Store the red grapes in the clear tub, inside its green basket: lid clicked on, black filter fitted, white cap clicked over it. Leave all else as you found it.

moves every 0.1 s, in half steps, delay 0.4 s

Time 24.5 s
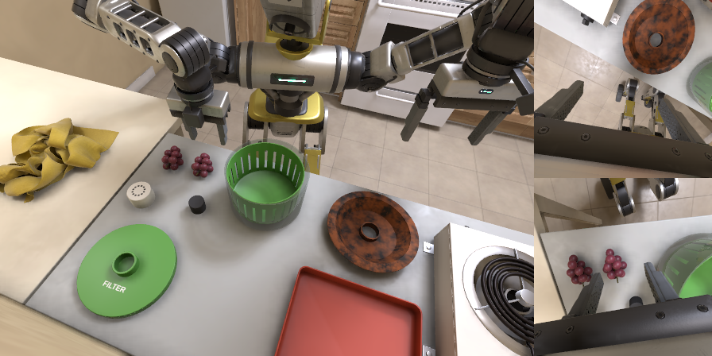C552 R469615365503599511597500477061e414562407 L579588341500600500400500505110e617558397

R494508500502538499500
R494508500500538500500
R496506499500538500500e490510507
R495508497500538500505e486520502
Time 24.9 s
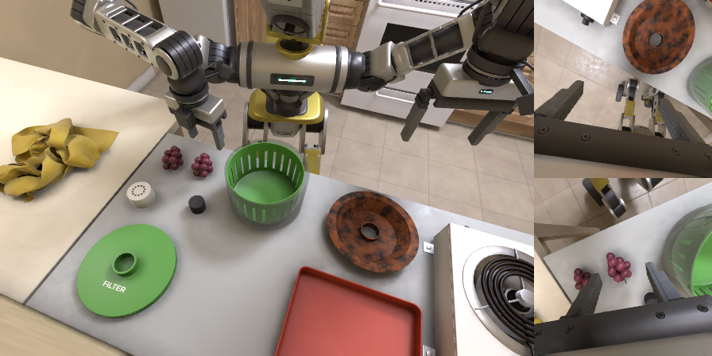C552 R468616365506599510587500450065e411565408 L579588341500600500400500505110e617558397

R493510498500538500500e487518504
R494508500500538500503e490508509
R494506500501538498500e490508509
R494506500501538498503e487516504
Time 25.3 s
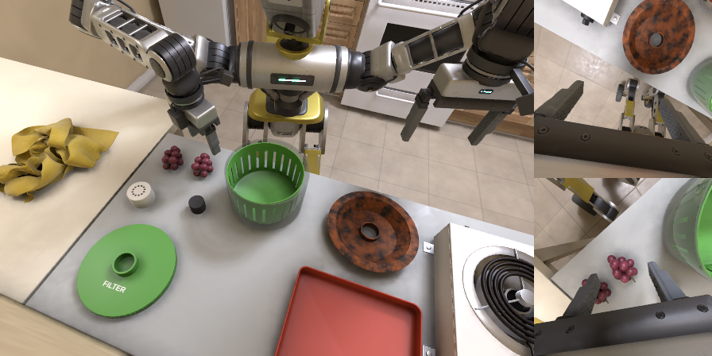C552 R467618365509599509569500428071e409568409 L579588341500600500400500505110e617558397

R493508498500538500500
R493508498500538500503
R494508500500538500500
R494508500500538500503e490512507
